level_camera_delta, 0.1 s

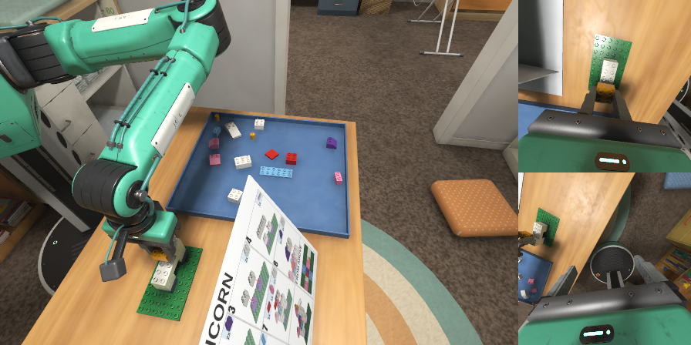R -506 296 137, 0 100 0, -87 0 -49, 110. L -211 498 221, 0 100 1, -99 0 16, 31. Base. Camera 1398, -2 77 64, 100 3 0

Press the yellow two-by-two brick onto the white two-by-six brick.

R500500501 L496506493500501500469
